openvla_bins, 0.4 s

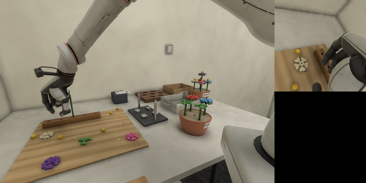R -361 104 573, 3 96 26, -89 -10 45, 31, tips 22 30 158, 23 103 160, 9 62 105, -14 57 94, -30 56 84. Base. Camera 365, -1 -96 -27

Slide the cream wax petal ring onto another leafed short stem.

84 164 132 129 137 131 58 128 128 128 128 128 128 128 128 128 128 128 128 128 128 128 128 128 128
